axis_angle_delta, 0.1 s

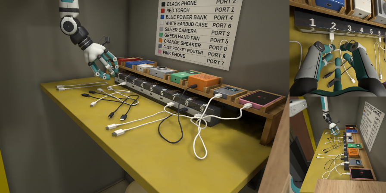R 486 185 85, 54 -33 -77, -70 -68 -20, 33, tips 0 -24 147, 23 -7 146, 15 20 146, -14 19 147, -23 -8 146. Base. Camera 28 -582 300, 62 71 -34, 77 -64 5

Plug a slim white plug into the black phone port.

position: -0.4 -0.1 0.1; rotation: -0.01 0.01 -1.00 9.0; thumb: 0.0 0.0 0.0; index: 0.0 0.0 0.0; middle: 0.0 0.0 0.0; ring: 0.0 0.0 0.0; little: 0.0 0.0 0.0
base: 0.0 0.0 0.0
